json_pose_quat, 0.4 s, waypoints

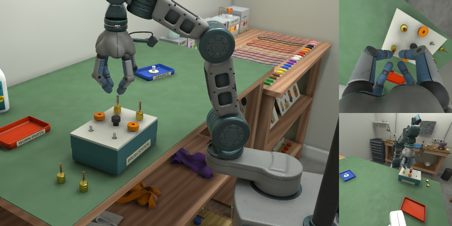R 536 106 1229, 2 0 -100, 54 84 1, 24, tips 0 -23 156, 24 0 155, 0 20 155, -23 0 155. Base. Camera 151 1064 1653, 21 -87 -44, -97 -26 5
{"arm": {"position": [0.536, 0.106, 1.229], "rotation": [0.009, 0.280, 0.960, 0.005], "gripper": 0.024, "thumb": [0.000, -0.023, 0.156], "index": [0.024, 0.000, 0.155], "middle": [0.000, 0.020, 0.155], "ring": [-0.023, 0.000, 0.155]}, "base": [0.000, 0.000, 0.000]}

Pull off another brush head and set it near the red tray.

{"arm": {"position": [0.533, 0.094, 1.227], "rotation": [0.002, 0.298, 0.954, 0.000], "gripper": 0.038, "thumb": [0.000, -0.028, 0.158], "index": [0.029, 0.000, 0.158], "middle": [0.000, 0.028, 0.158], "ring": [-0.028, 0.000, 0.158]}}
